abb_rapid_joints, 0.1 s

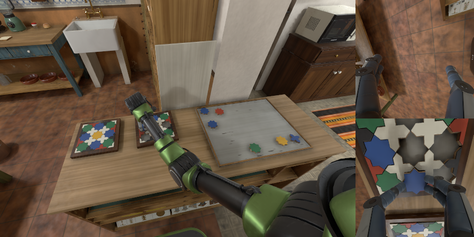R joints -27 42 71 -16 -76 -156, 690 60 850, -2 0 -100, -100 -3 2, 37, tips 0 -28 145, 12 27 147, -12 26 146. L joints 73 -20 119 0 -112 -1, 166 492 650, 13 42 -90, -27 -85 -44, 126, tips 0 75 145, 12 -74 147, -12 -74 146. Torso joints 494. Base. Head -12 47. Camera 111 -15 1499, 66 -14 -73, -21 -98 0
T_ROB_R: MoveAbsJ [-27.2,41.6,70.7,-15.9,-76.4,-156.1], vmax, fine, tool0;
T_ROB_R: g_MoveTo 37.2;
T_ROB_R: Set_thumb [0.0,-27.6,145.0];
T_ROB_R: Set_index [11.5,27.1,146.7];
T_ROB_R: Set_middle [-11.5,26.4,146.4];
T_ROB_L: MoveAbsJ [72.8,-20.5,118.6,0.0,-111.8,-0.6], vmax, fine, tool0;
T_ROB_L: g_MoveTo 126.1;
T_ROB_L: Set_thumb [0.0,75.0,145.1];
T_ROB_L: Set_index [11.5,-74.1,146.8];
T_ROB_L: Set_middle [-11.5,-73.8,146.5];
Set_torso [493.9];
Set_base [0.0,0.0,0.0];
Set_head [-12.0,47.1];

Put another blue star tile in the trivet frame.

T_ROB_R: MoveAbsJ [-27.2,41.2,70.2,-16.0,-75.5,-155.8], vmax, fine, tool0;
T_ROB_R: g_MoveTo 22.3;
T_ROB_R: Set_thumb [0.0,-23.0,143.9];
T_ROB_R: Set_index [11.5,22.2,145.7];
T_ROB_R: Set_middle [-11.5,23.5,145.4];
T_ROB_L: Set_thumb [0.0,75.2,145.0];
T_ROB_L: Set_index [11.5,-73.9,146.1];
T_ROB_L: Set_middle [-11.5,-73.9,146.2];
